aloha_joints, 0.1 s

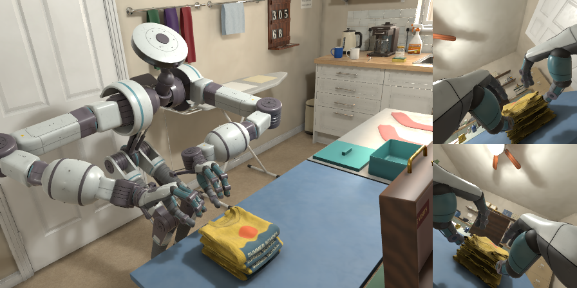R joints -48 79 62 129 -51 -29 131, 664 -451 904, 80 13 -58, 58 5 81, 49, tips 21 23 153, 30 93 154, 6 93 154. L joints 116 5 -102 112 -18 -82 101, 675 -338 906, 73 -39 -56, -51 23 -82, 49, tips 21 -23 153, 30 -93 155, 6 -93 154. Torso joints 289. Base. Camera 1227 -1060 1485, -55 73 -39, 81 58 -7
[2.027, 0.090, -1.781, 1.946, -0.308, -1.426, 1.756, 0.41, 0.021, -0.023, 0.153, 0.030, -0.093, 0.155, 0.006, -0.093, 0.154, -0.843, 1.382, 1.081, 2.244, -0.898, -0.503, 2.293, 0.41, 0.021, 0.023, 0.153, 0.030, 0.093, 0.154, 0.006, 0.093, 0.154, 0.289, 0.000, 0.000, 0.000]

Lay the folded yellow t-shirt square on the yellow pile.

[2.048, 0.093, -1.752, 1.965, -0.221, -1.425, 1.725, 0.58, 0.022, -0.011, 0.153, 0.030, -0.104, 0.155, 0.006, -0.104, 0.154, -0.828, 1.362, 1.121, 2.264, -0.709, -0.440, 2.125, 0.58, 0.021, 0.011, 0.153, 0.030, 0.104, 0.154, 0.006, 0.104, 0.154, 0.289, 0.000, 0.000, 0.000]
